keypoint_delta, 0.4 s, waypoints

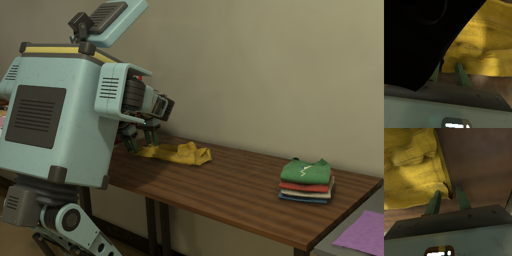R -219 613 2068, 11 99 0, -75 9 65, 36. L -299 611 1966, 27 95 16, 74 -9 -67, 36. Base. Camera 1408, -1 26 97, 100 5 0

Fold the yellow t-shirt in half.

R501503499495501504505499495 L500503500496501502507500493 B500500500
